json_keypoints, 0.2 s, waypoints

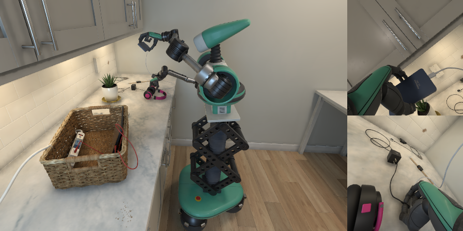R 473 -407 910, 5 -3 -100, 77 -63 6, 0, tips 18 36 106, 19 54 108, 7 45 62, -10 42 56, -22 42 51. L 497 -259 1296, 69 -1 -72, -72 4 -69, 65, tips 14 -5 124, 24 -85 125, 6 -85 125, -10 -43 56, -22 -42 51. Base. Camera 211 1142 1494, 5 -88 -47, -100 -6 1
{"right": {"points": [466.3, -402.9, 1029.4, 465.0, -400.6, 909.0, 480.4, -413.3, 910.2], "thumb": [17.8, 35.6, 105.5], "index": [18.9, 53.6, 107.8], "middle": [6.9, 45.0, 62.4], "ring": [-9.7, 42.4, 55.9], "little": [-21.8, 41.5, 50.6]}, "left": {"points": [414.2, -258.0, 1383.5, 465.9, -257.4, 1267.1, 527.7, -261.0, 1325.9], "thumb": [14.5, -4.9, 124.2], "index": [24.2, -85.1, 125.4], "middle": [5.7, -85.5, 125.4], "ring": [-10.1, -43.3, 55.7], "little": [-21.7, -41.7, 51.1]}, "base": [0.0, 0.0, 0.000]}

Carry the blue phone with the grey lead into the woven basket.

{"right": {"points": [465.0, -412.8, 1028.4, 463.3, -410.6, 908.0, 476.9, -425.3, 909.3], "thumb": [18.2, 40.9, 103.5], "index": [19.7, 48.1, 104.6], "middle": [6.9, 45.1, 62.3], "ring": [-9.9, 41.9, 56.2], "little": [-21.4, 41.6, 50.5]}, "left": {"points": [413.9, -258.2, 1383.9, 471.0, -257.9, 1272.6, 522.1, -261.0, 1321.2], "thumb": [16.6, -31.9, 121.6], "index": [23.5, -72.1, 124.4], "middle": [6.0, -74.3, 124.0], "ring": [-10.2, -43.6, 55.5], "little": [-21.3, -41.7, 51.1]}}
